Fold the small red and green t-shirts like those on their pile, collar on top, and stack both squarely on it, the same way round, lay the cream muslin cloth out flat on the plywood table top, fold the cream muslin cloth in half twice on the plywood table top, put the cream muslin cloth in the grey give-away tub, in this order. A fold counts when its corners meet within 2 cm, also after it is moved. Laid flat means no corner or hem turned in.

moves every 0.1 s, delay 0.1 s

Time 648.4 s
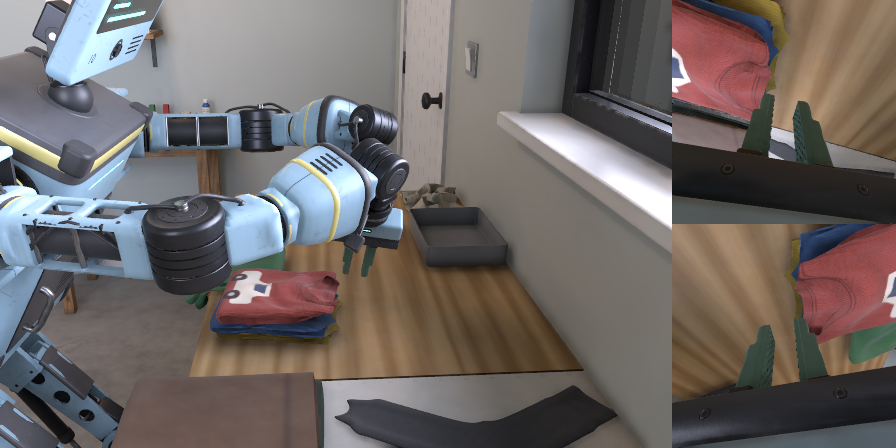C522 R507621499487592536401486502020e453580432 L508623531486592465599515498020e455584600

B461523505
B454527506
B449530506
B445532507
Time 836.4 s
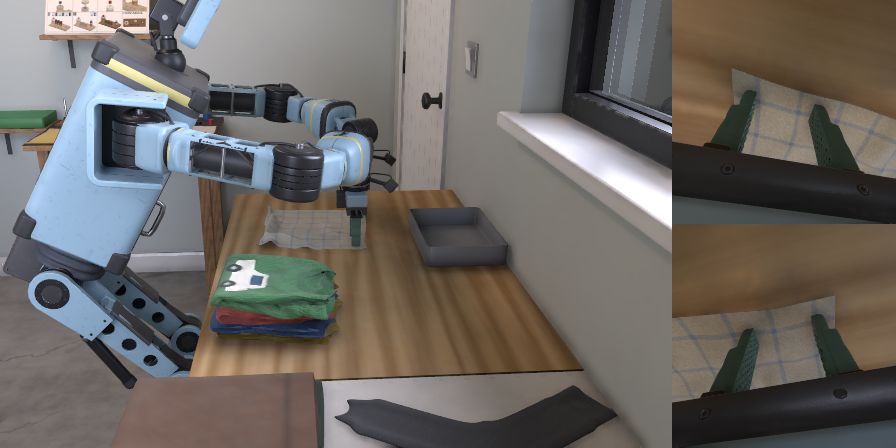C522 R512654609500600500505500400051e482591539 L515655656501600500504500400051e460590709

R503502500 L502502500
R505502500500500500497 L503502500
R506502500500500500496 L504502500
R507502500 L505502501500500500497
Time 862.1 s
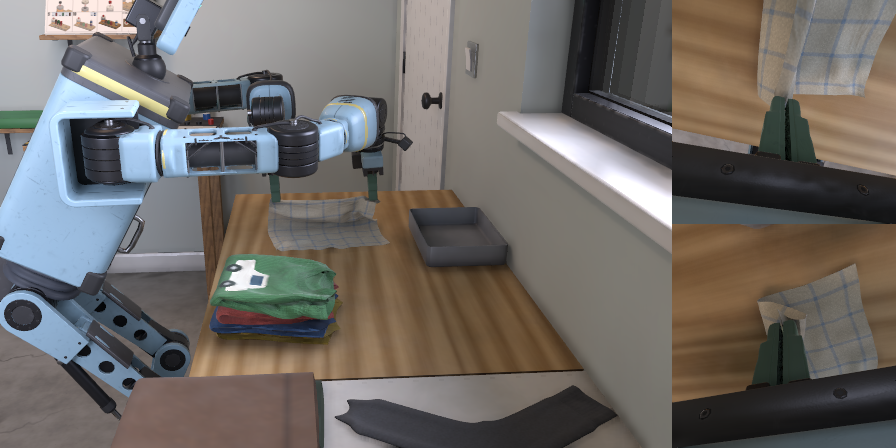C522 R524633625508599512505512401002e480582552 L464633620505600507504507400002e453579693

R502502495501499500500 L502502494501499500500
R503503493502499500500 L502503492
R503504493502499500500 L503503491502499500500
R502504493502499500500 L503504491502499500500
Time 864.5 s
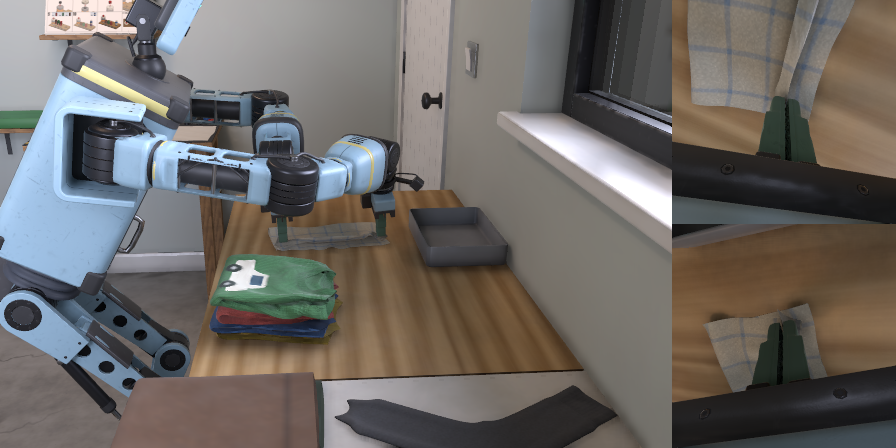C522 R528650610505596527514526404002e480595533 L470652601502598521514520403002e458587665

hold
R500500500 L500500500
hold
R500500500500500500510 L500500500500500500507
R500500500498500500507 L500500500499500500500
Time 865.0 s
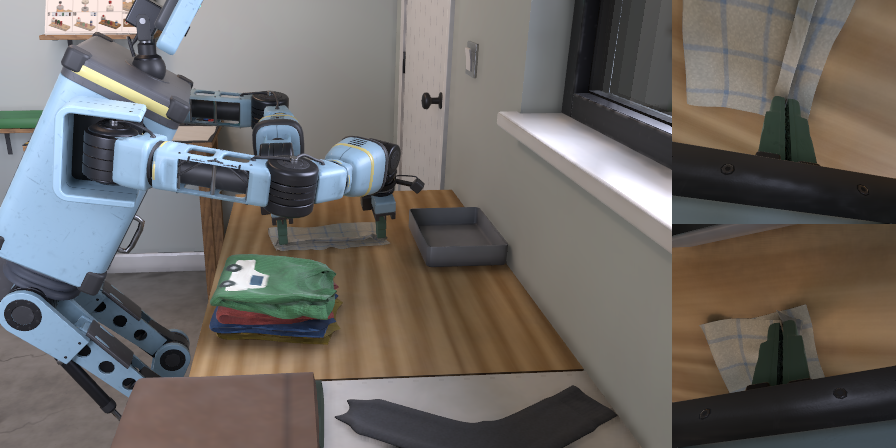C522 R528651610505596527515526404006e480595533 L470652600502598521515520403004e458587665

R500500500497500500512 L500500500498500500513
R500500500496500499500 L500500500497500500500
R500501499495500499519 L500500500496500499511
R500500499494500499500 L500500499496500499500
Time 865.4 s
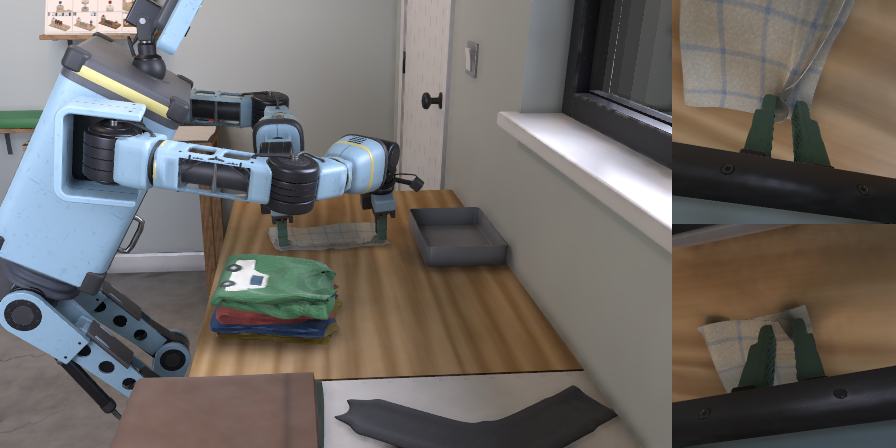C522 R528651609506598521515520403029e480594535 L470652600503599517515516402028e458588667

R501500500495500499510 L500500499496500499510
R500500500495500499500 L501500499496500499500
R500500499495500500507 L500500500496500500508
R500500500495500500500 L500500500496500500500
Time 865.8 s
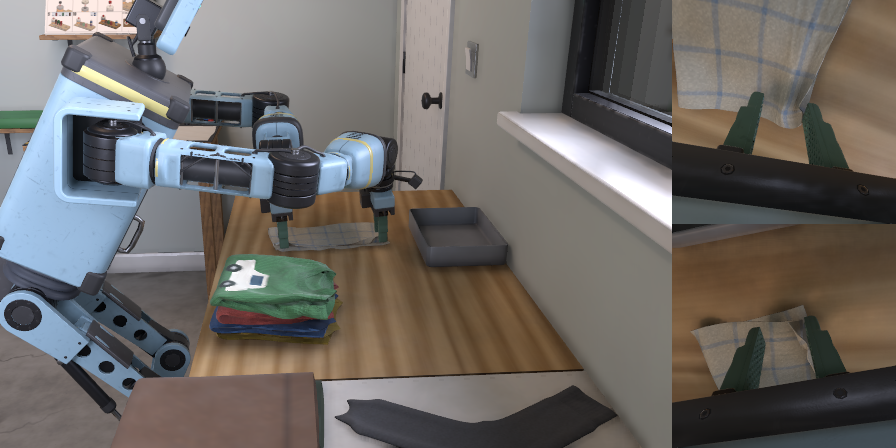C522 R528651609507599513515512402046e480592539 L470652600504599511515510402046e457589670

R500500500496500499500 L500500500497500500500
L500500500498500500500
hold
hold
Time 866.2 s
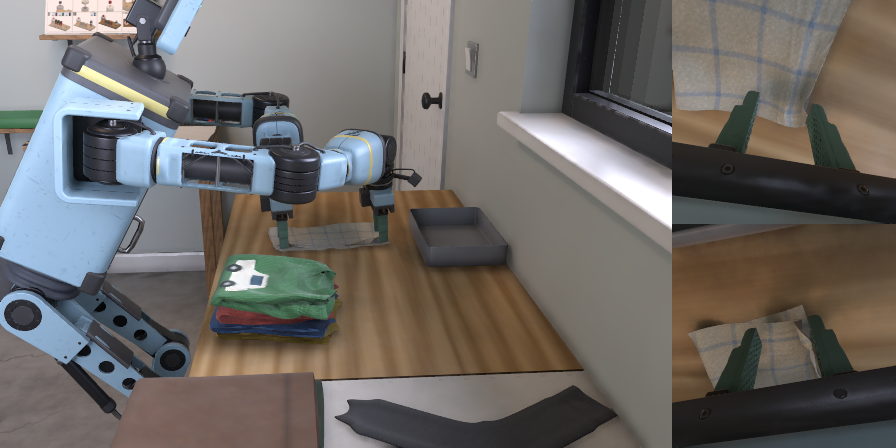C522 R528651609508599510515509402046e480591540 L470652600504600507515507401046e457589672

R502501497499500500500 L500500496
R503501494498500500500 L500501493499500499500
R504502492497500500500 L500501492498500499500
R504502491497500500500 L501501492498500500500
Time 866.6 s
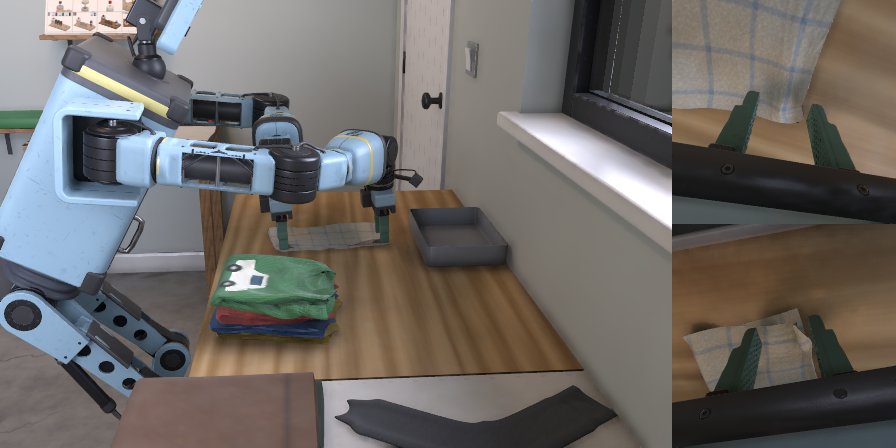C522 R529651607508599507515506401046e481591540 L470652598505600506515505401046e457590670

R503501490498500500500 L501500490498500500500
R503500489498500499500 L501500489
R503500488 L501500487
R503500488 L501500487
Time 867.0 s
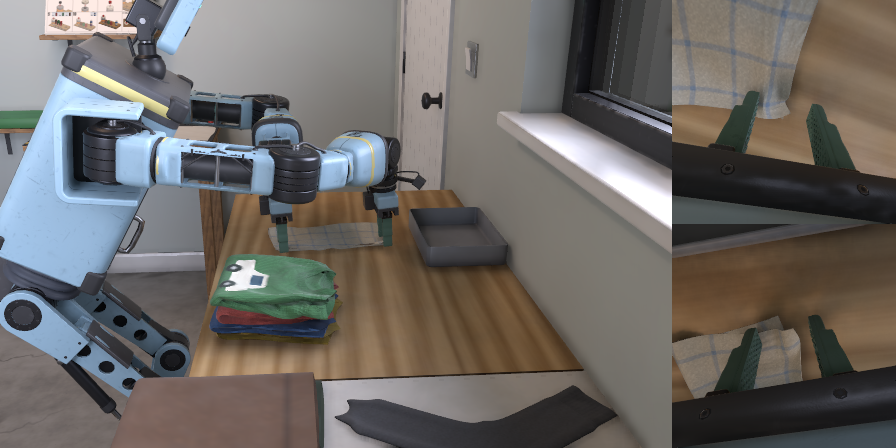C522 R530652602508600504515503401046e481591538 L470652593504600504515504401046e457590667

R503500487 L501500487
R502500487 L501500488
R501500489 L501499490
R500499491 L502497493
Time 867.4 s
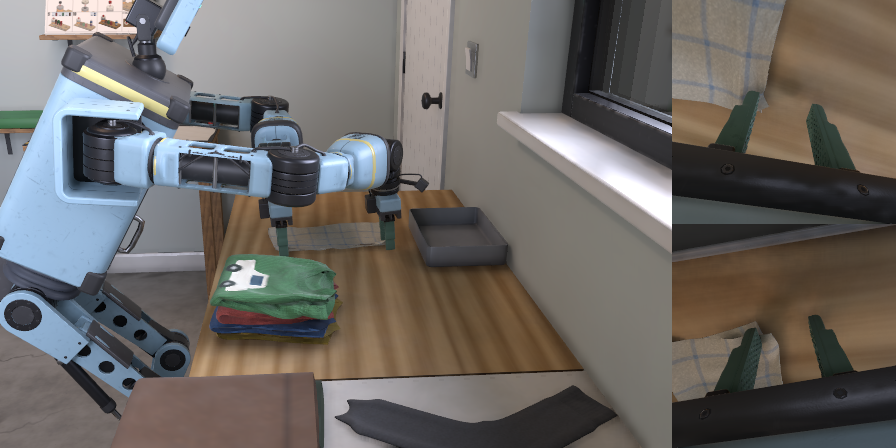C522 R531652597508600505515503401046e480591533 L471652588504600504515504401046e457590662

R500495493 L503493495
R500490494 L503489497500500500497
R500486496 L502487498
R500485497500500500497 L502486499
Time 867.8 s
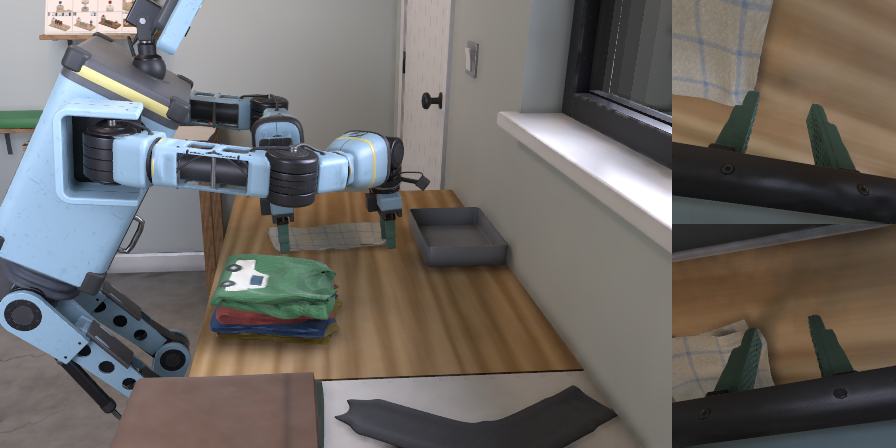C522 R531648594508600505515503401046e480589531 L472648586505600504515504401046e458588660

R500486497 L502487499499500500500
R500488498 L502488500
R499489499 L502490502499500500500
R499489499 L501491502499500500500
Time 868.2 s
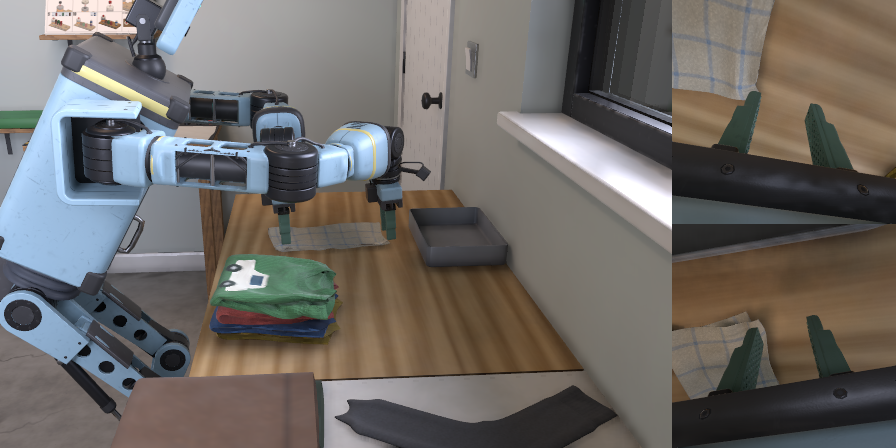C522 R531642594508600505515503401043e480586529 L473643586505600503515502401043e458585661

R499490499 L501491503498500500500
R499491499500500500497 L501492503499500500497
R499492500 L501493503499500500500
R499493500 L501494503
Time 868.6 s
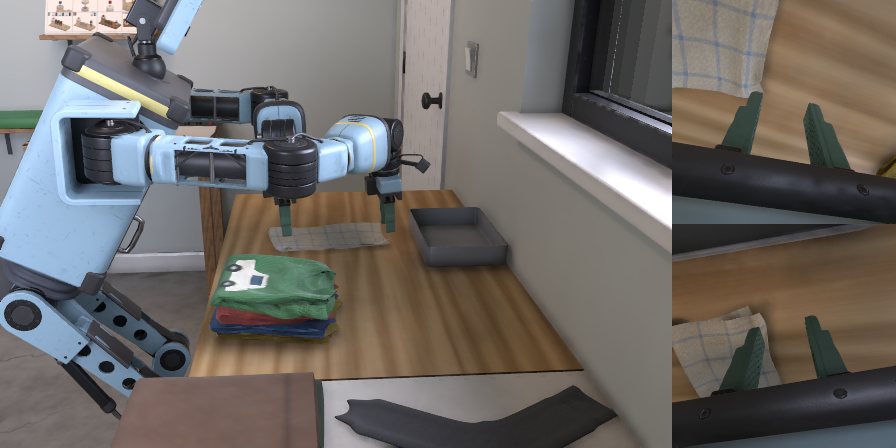C522 R531638593509600505515503401040e480584529 L473639588505600501515500401040e458584663

R499496500 L501496503
hold
hold
hold
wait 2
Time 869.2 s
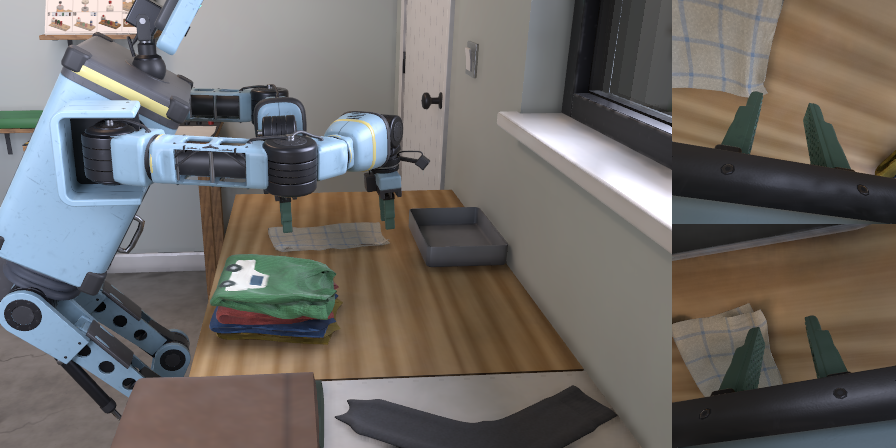C522 R530637593508600505515503401040e480584529 L473638588505600501515500401040e458583664

R500500501502500501500 L501496506499497499500
R500500501503500501500 L503493513498494499497
R499500501504500501500 L504491517498492500500
R499501501504500502497 L504491519498490500500
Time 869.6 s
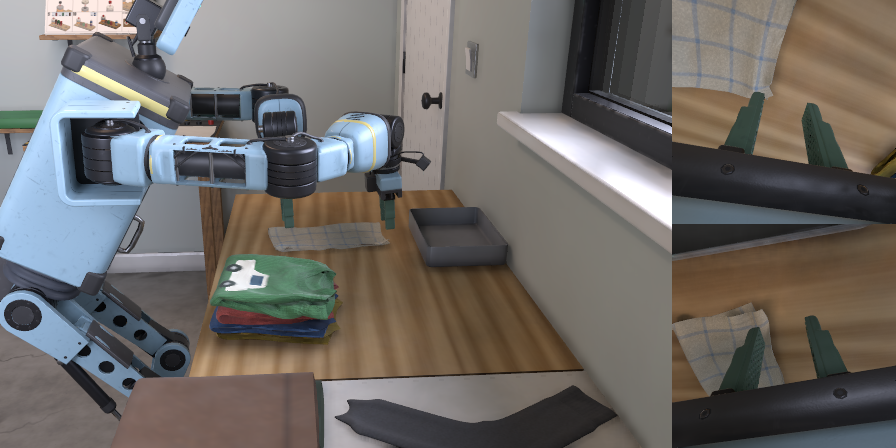C522 R530637594507599508515507401040e480585527 L474636593505600499522498403037e458583669

R499502501505500502500 L505490520498489500500
R499502502505500502497 L505490521498489500500
R499502502506500501500 L505492522497488499500
R499502502506500501500 L505494522497488499497
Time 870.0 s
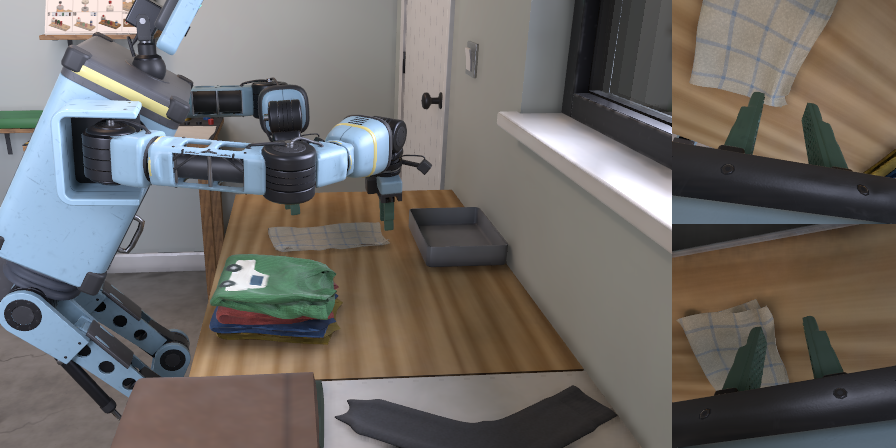C522 R530638594505599516515515402036e480587525 L476632602507600496539494408037e456581679

R499503502506500502500 L505496522497487500500
R498504502506500502497 L505497522497487501500
R499505502507501502500 L506499522497487501500
R499505503507500502500 L506499522496486501500
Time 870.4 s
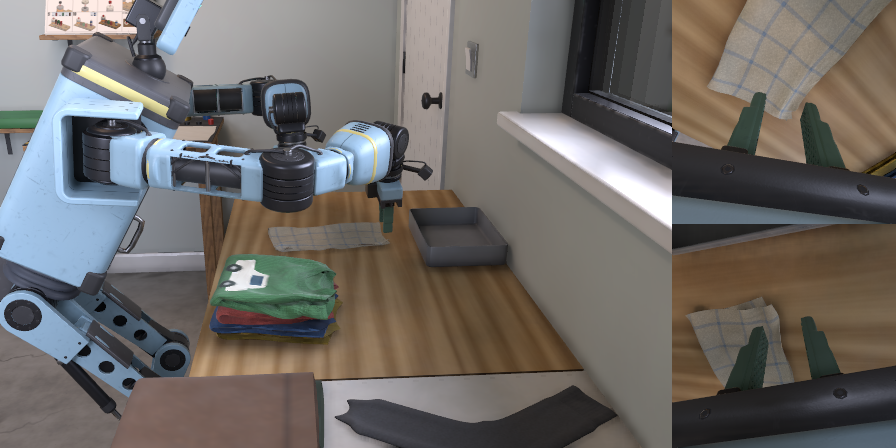C522 R529640595502597525514525404033e479589522 L479630611507599493556490418034e454582689

R499506502506500502500 L505499521496486501500
R498506502506500502497 L505499521497487501497
R498506503506500502500 L505499520497487501500
R499506503506500502500 L504499518496488501500
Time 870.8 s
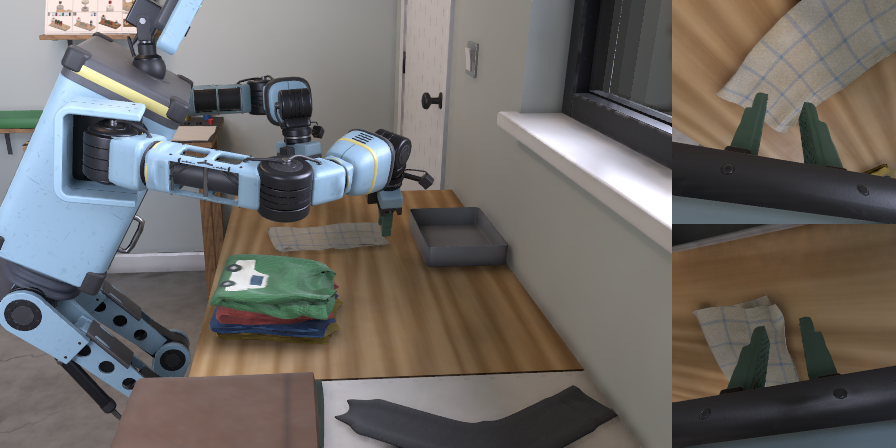C522 R529642596499594534513534407030e478593520 L481630620507599488572487431031e450584699

R499508503506500502500 L504499517497489501500
R499510504506500501500 L504500516497489501500
R499511506505500501500 L504500514497489501500
R499513507505500501500 L503500513497490501500
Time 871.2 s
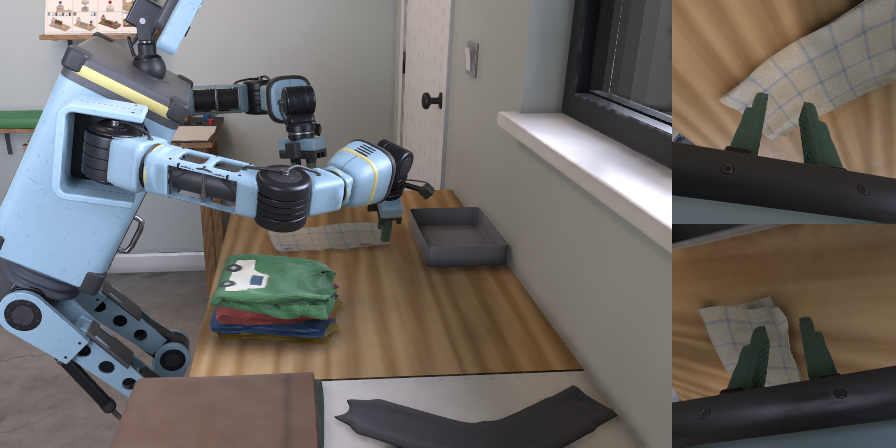C522 R528646598498591542512542410030e477597519 L483630627508598485582485445031e447585705

R499513507505500500500 L503500511498491500500
R500511505504501500500 L503500509498493500500
R500506503 L502499505499496500500
hold
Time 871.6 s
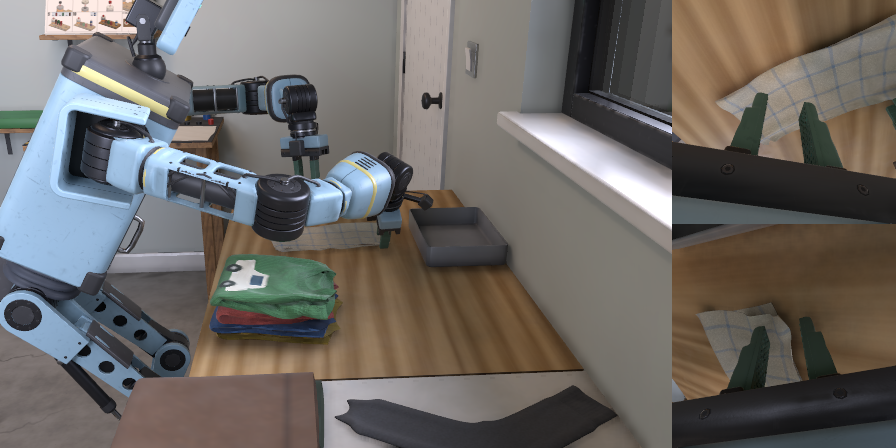C522 R528651600498588547511547412030e476601519 L484630631509598483588484454031e444586709

L500500500
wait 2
R501501502
R501502505500500500493
R500503506
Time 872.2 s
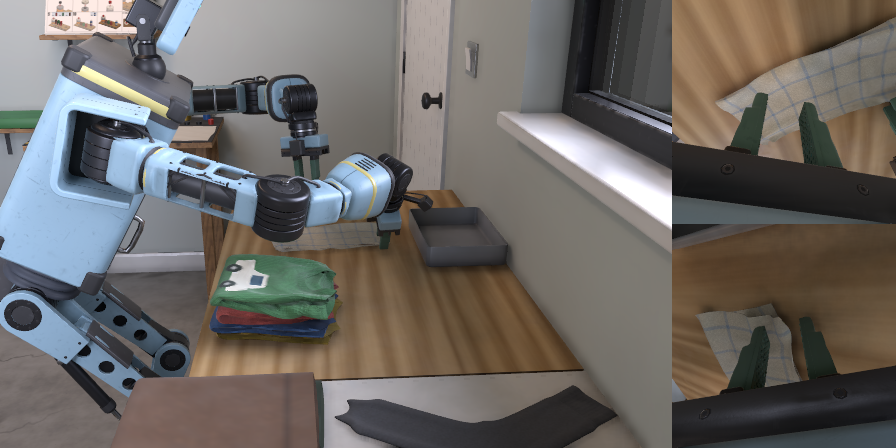C522 R528651601498588547511547412030e476601520 L484630631510598483588484454031e445586709

R500502506500500500490
R500502505
R500501505500500500495
R500502503
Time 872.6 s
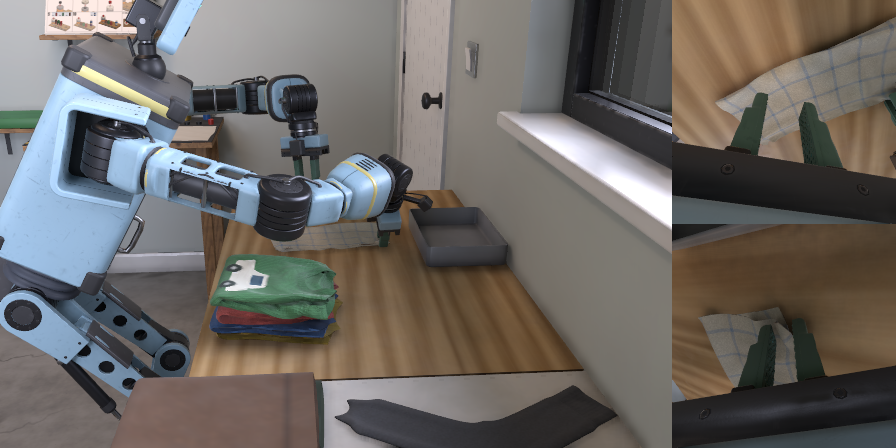C522 R528652603497588547511547412013e477601522 L484630631509598483587484454031e445586709

R500501502500500500495
R500502501
R501502500500500500495
R501502498
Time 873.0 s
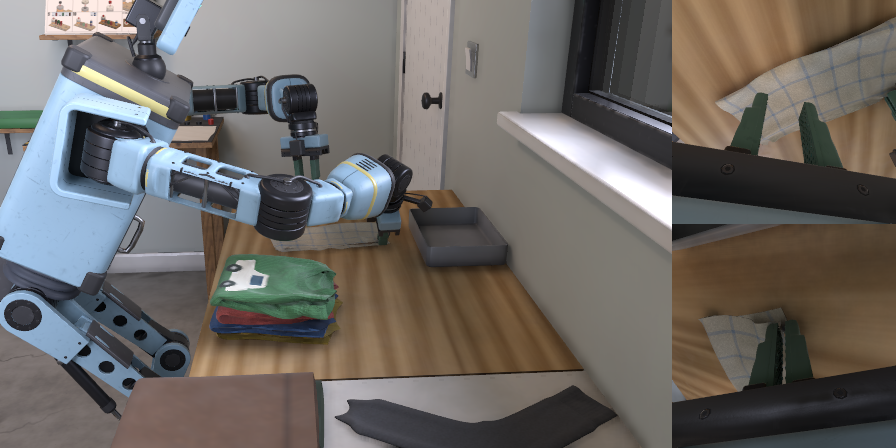C522 R528653604497588547511547412002e477602523 L484630631509598483587484454031e445586709

hold
hold
hold
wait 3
R500498500
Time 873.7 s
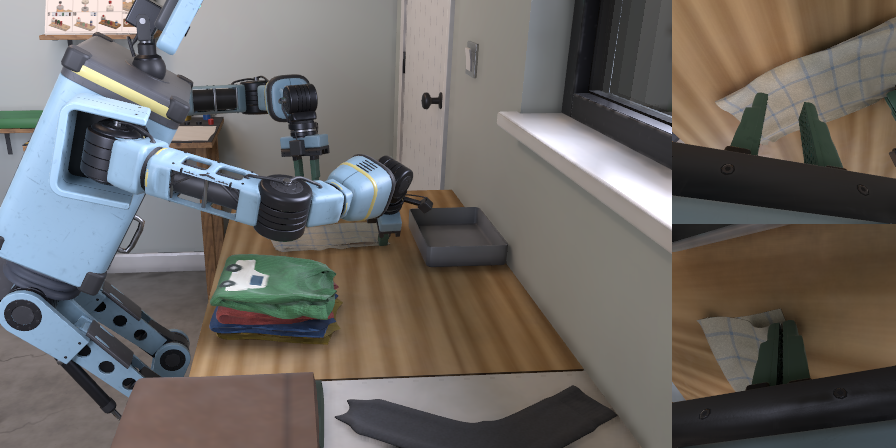C522 R529653604497588547511547412002e477602522 L484630631509598483587484454031e445586709

R500495500
R500494501
R500494502
R499493503
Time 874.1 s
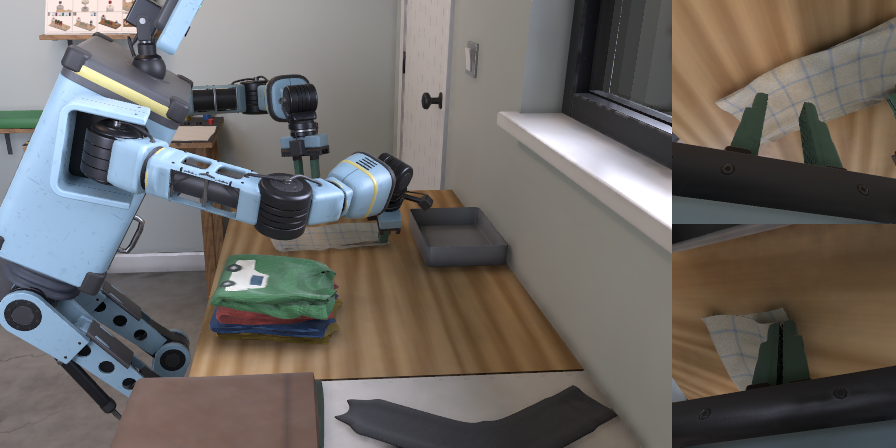C522 R529651604497588547511547412002e477601522 L484630631509598483587484454031e445586709

R499493504
R500494504
R500495505
R500495507
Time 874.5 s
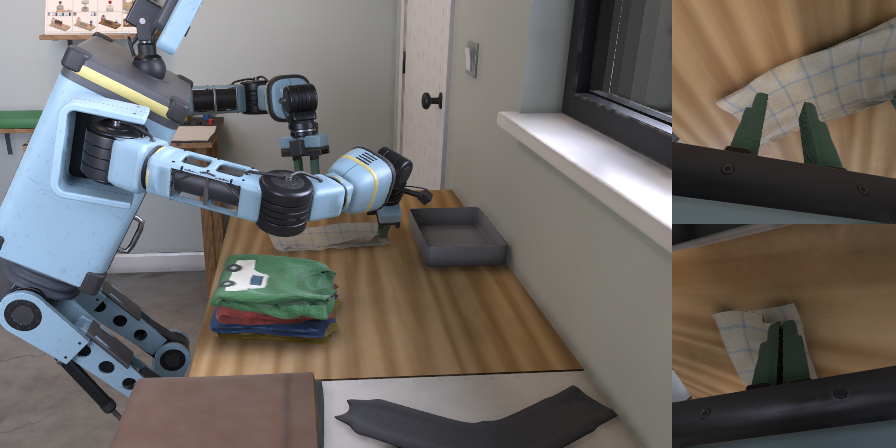C522 R528648606497588547511547412002e477599524 L484630631509598483587484454031e445586709

R500495509
R500495510
R500496511
R500497509
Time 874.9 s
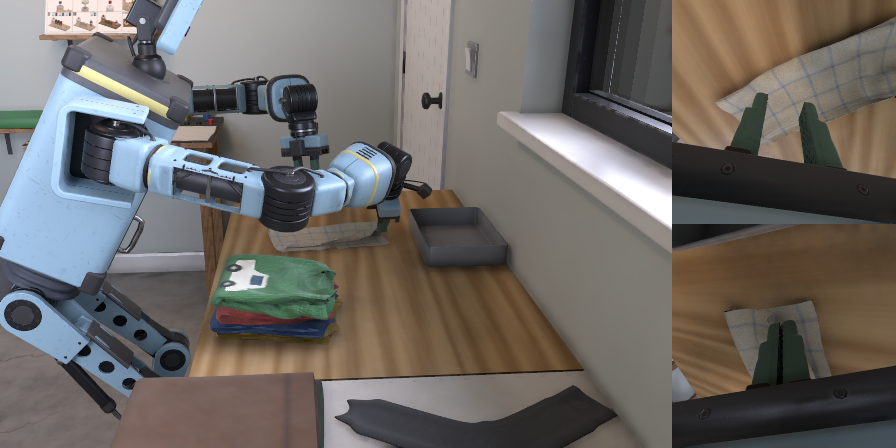C522 R528646610497588547511547412002e478598527 L484630631509598483588484454031e445586709

R500499506
R500501503
R501504501
R501508500
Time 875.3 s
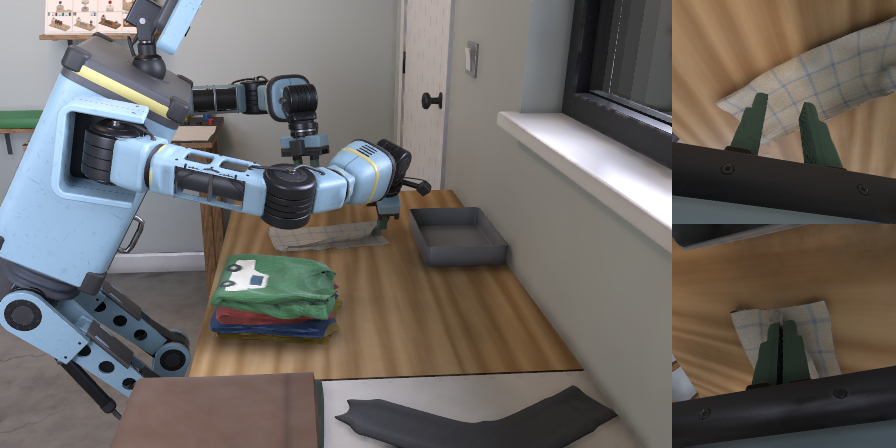C522 R529646612497588547511547412002e479598529 L484630631509598483587484454031e445586709

R501510499
R501509498
R501507497
R501505496
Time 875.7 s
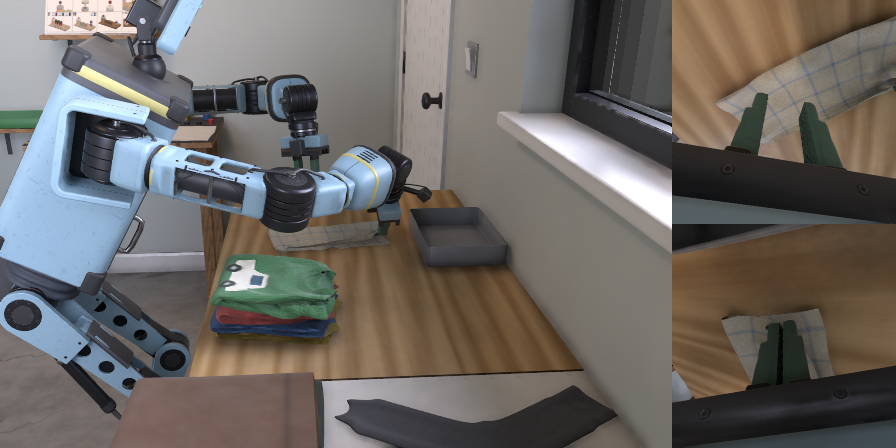C522 R529650611497588547511547412002e478600529 L484630631509598483587484454031e445586709

R501505496
R501504495
R500503495
hold
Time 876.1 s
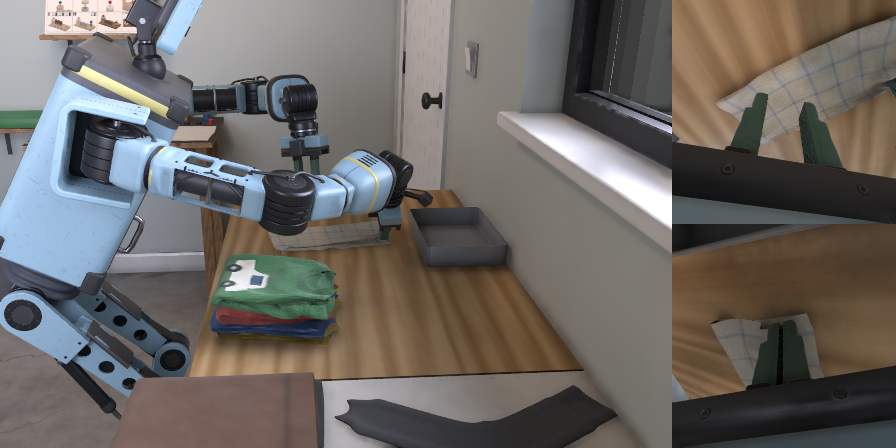C522 R529652609497588547511547412002e478601527 L484630631509598483587484454031e445586709

hold
hold
R500498501
R500496502
R500494502
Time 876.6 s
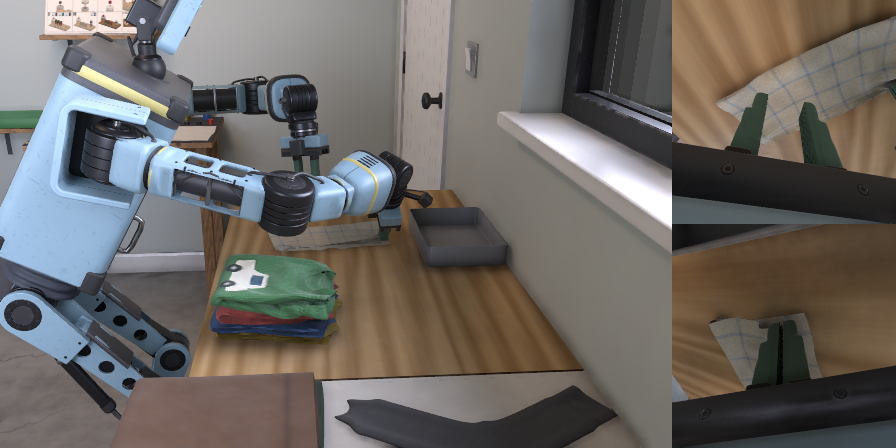C522 R529651609497588547511547412002e478601527 L484630631509598483587484454031e445586709

R500494503
R500494504
R500495505
R500495506
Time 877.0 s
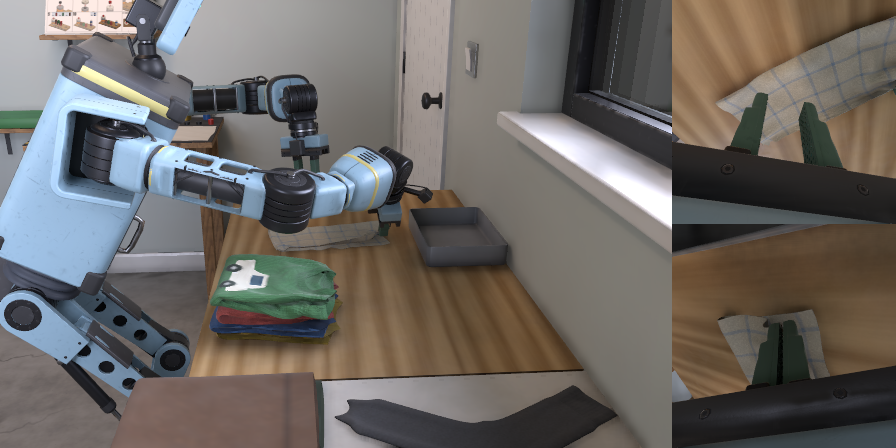C522 R529649610497588547511547412002e478600529 L484630631509598483587484454031e445586709

R500495507
R500496508
R499497509
R499499507
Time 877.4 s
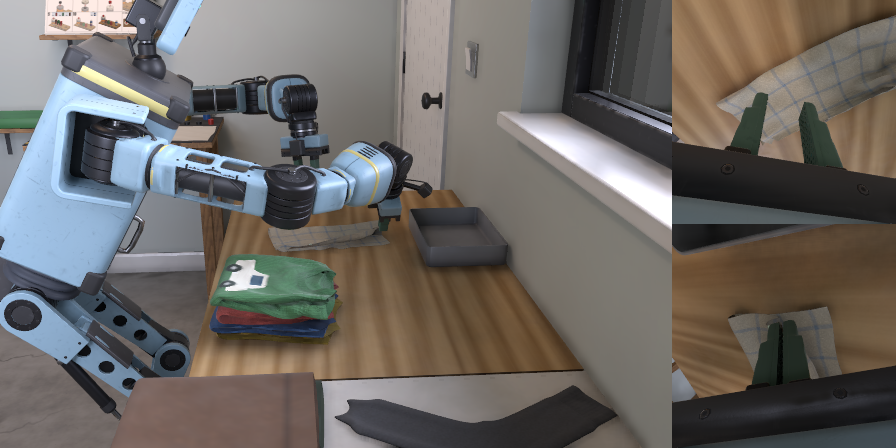C522 R529647614497588547511547412002e479599531 L484630631509598483587484454031e445586709

R500501504
R501504500
R501508498
R501509496
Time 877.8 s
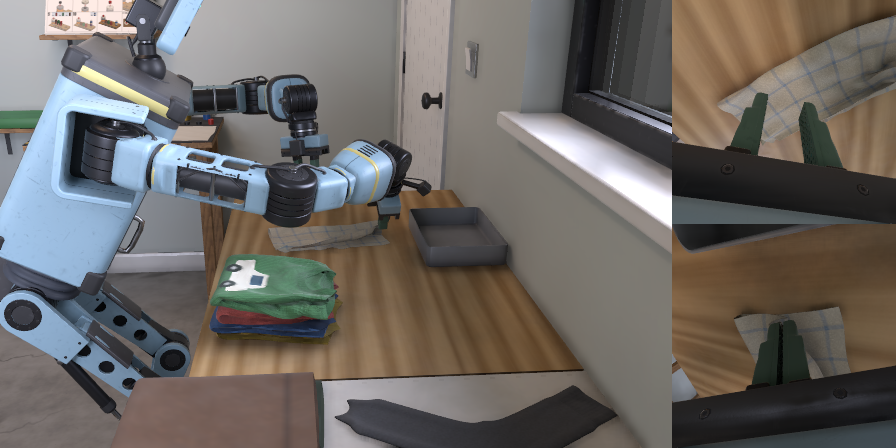C522 R529648615497588547511547412002e479599532 L484630631509598483587484454031e445586709

R500507496
R500505495
R501504495
R501503494e500498496
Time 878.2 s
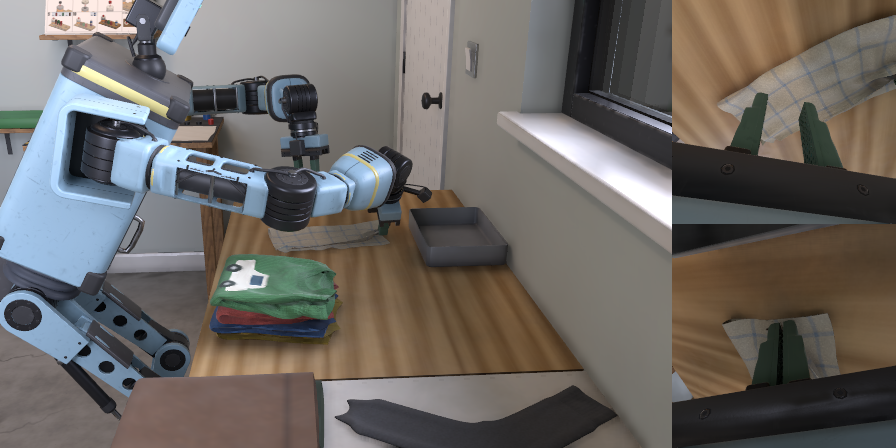C522 R529651613497588547511547412002e478601531 L484630631509598483587484454031e445586709

R501503494
R501502494
R500501494
R500500496
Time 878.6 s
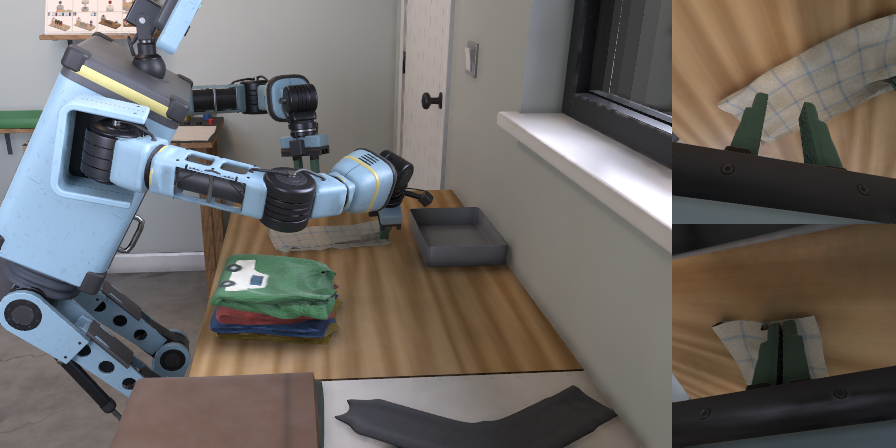C522 R530652611497588547511547412002e478600529 L484630631509598483587484454031e444585709

hold
hold
hold
R500499499500500500510
R500499497500500500516
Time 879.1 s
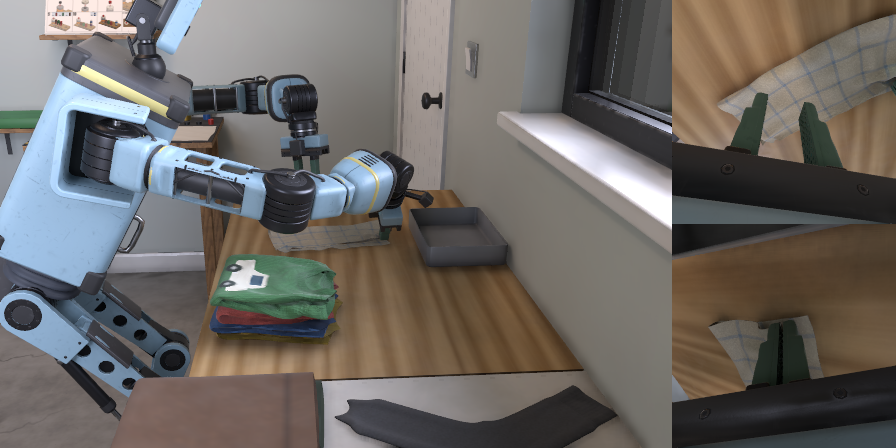C522 R530652610497588547511547412002e478600528 L484630631509598483588484454031e444585709

R500498495
R500498494500499500510
R500497493
R500496493500500500500
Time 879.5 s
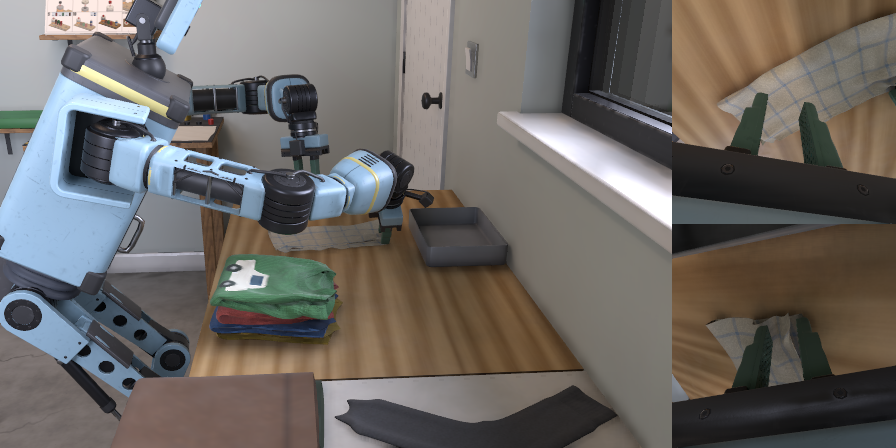C522 R530651608497588547512547412028e478600526 L484630631509598483587484454031e444585709

R500497492
R500498491
R501497490
R501496491500500500503
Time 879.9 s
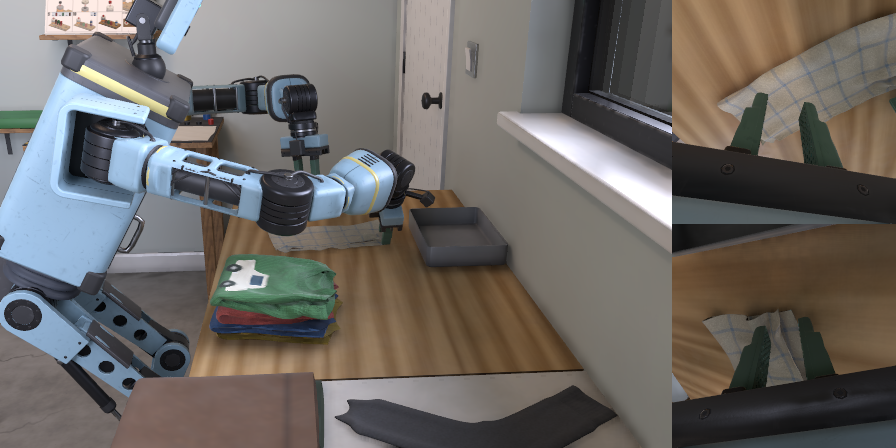C522 R530650604497588547512547412028e477599523 L484630631509598483587484454031e444585709

R500495492
R500494492
R500492492
R499491493499500500500
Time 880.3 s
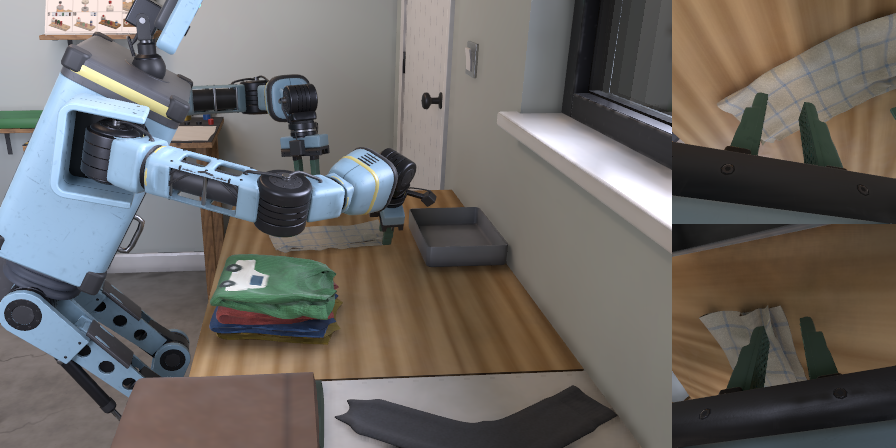C522 R530647600497588547512547412031e477598520 L484630631509598483587484454031e444585709

R499490493498500500500
R499490494498500500500
R498490495498500500500
R497490496498500500500
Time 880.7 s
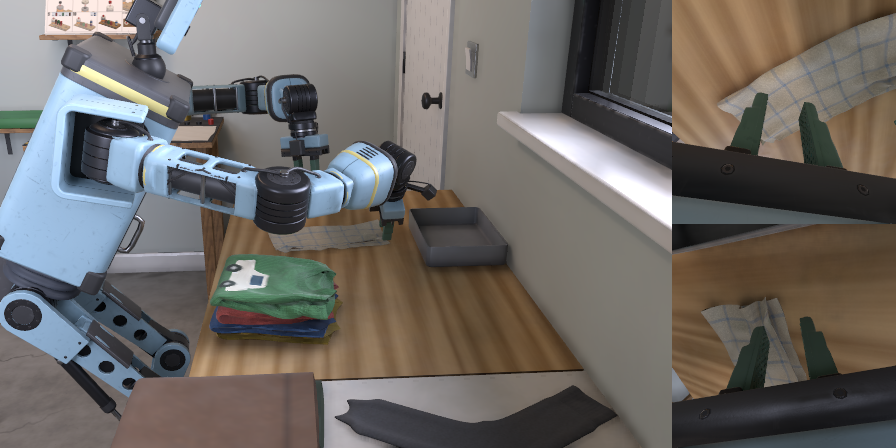C522 R529643598497589545512545411031e477596518 L484630631509598483587484454031e444585709

R497491497498500500500
R498492498498500500500
hold
hold
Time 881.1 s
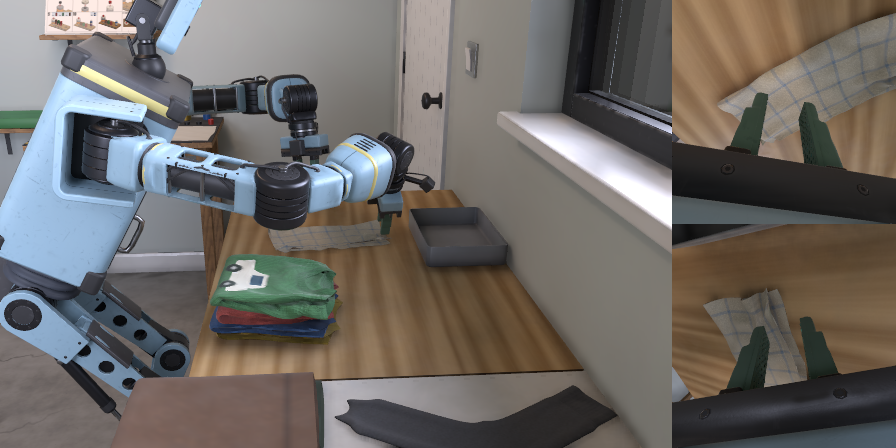C522 R528639596498591542512542410031e477594517 L484630631509598483587484454031e444585709

hold
hold
R499499500500503501500 L503500502499498501500
R499499501500506503500 L506501504498497501500
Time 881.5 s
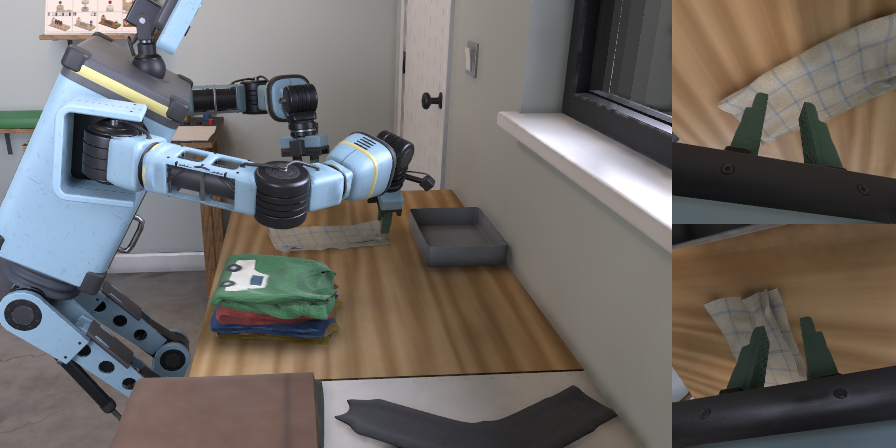C522 R528639596498591542510542410031e477594517 L484630632509598483588484455031e444586709

R500498501500507504500 L508501505498496501500
R500498501500508505500 L509501505497496502500
R500498500500509505500 L510501505497495502500
R500499501500509505500 L510502505497495501500
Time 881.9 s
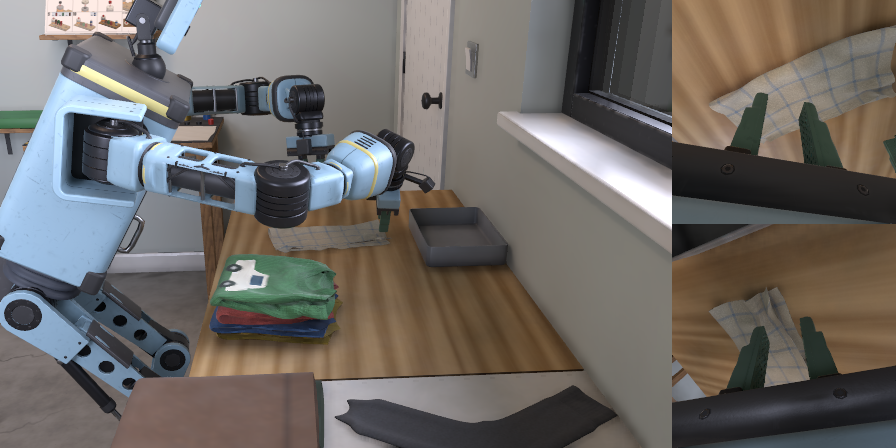C522 R528639597497590543496542410031e477593517 L488630634508597479591484462031e444587710

R500499501500510505500 L510502505497495501500
R500499501500510506500 L511502505497495502500
R500499502500511506500 L512503505497494502500
R500499503500511506500 L513503504496494502500
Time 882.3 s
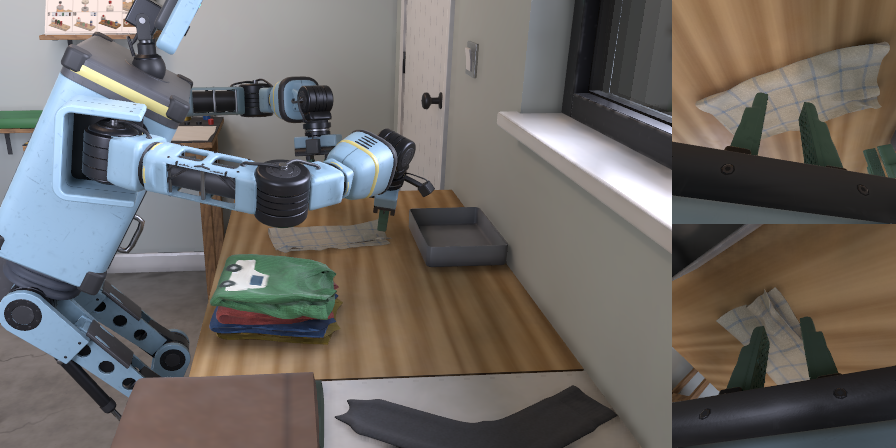C522 R528638597496590543478541412031e477593518 L493631636507597476594485470031e443588710

R500499503500512506500 L513503503496494502500
R500499502500512507500 L513503503496494502500
R500499502500512507500 L514504502496494502500
R500500503500512507500 L515505502496494502500
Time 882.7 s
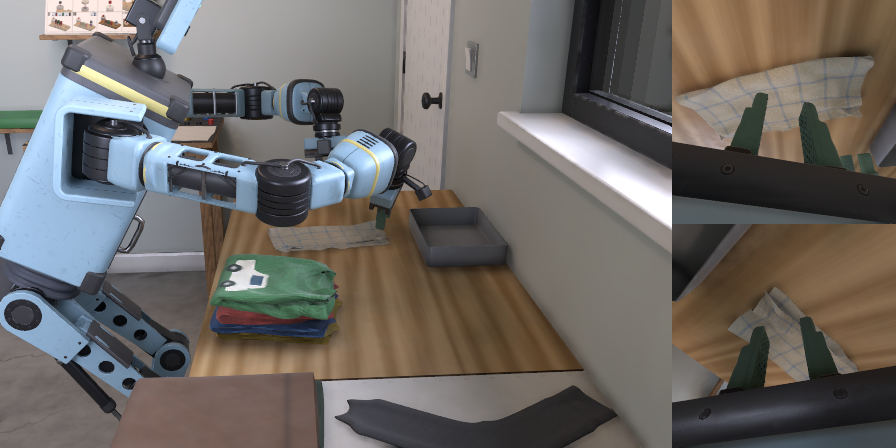C522 R528638598495590544459538417031e477593519 L499633637507595470597487479031e444590710

R500500504500513507500 L515505501496493502500
R500500504500513507500 L515504500496493502500
R500500503500513507500 L515504499496494502500
R501500503500513507500 L515505499496494502500
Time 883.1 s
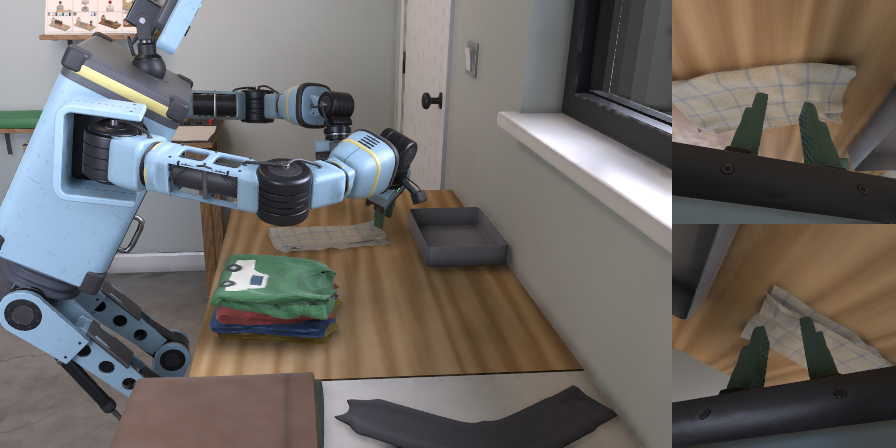C522 R528638600494589546440533427031e478593520 L505635637507594465599489490031e445592707

R501500504500513508500 L515505499496494502500
R500500505500514508500e501497502 L514505498496494502500
R500502505499514508500 L514506497496495502500e505501492
R500503506499514508500 L514507496496495502500
